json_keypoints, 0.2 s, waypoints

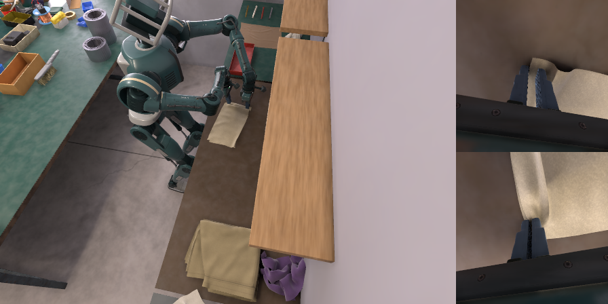R 364 158 795, 22 -7 -97, -13 -99 5, 3. L 481 141 794, 4 -6 -100, -14 -99 6, 12. Base. Camera 548 -892 1929, -9 52 -85, 98 18 0
{"right": {"points": [337.7, 167.0, 912.2, 365.4, 169.5, 795.0, 362.5, 146.9, 796.0]}, "left": {"points": [476.3, 148.8, 913.7, 479.3, 125.2, 795.0, 483.7, 157.2, 793.1]}, "base": [0.0, 0.0, 0.000]}

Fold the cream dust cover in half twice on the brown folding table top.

{"right": {"points": [337.9, 164.6, 909.2, 365.4, 166.8, 791.9, 362.5, 143.3, 793.1]}, "left": {"points": [475.4, 146.4, 910.7, 478.8, 123.5, 792.0, 483.0, 153.0, 790.2]}, "base": [0.0, -0.2, 0.000]}
